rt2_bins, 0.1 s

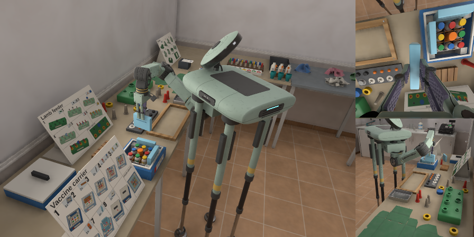R 296 373 209, 0 0 -100, -50 86 0, 23. Base. Camera -791 899 949, 69 -49 -53, -54 -84 7

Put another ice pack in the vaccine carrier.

0 111 141 128 128 128 132 228 128 128 128
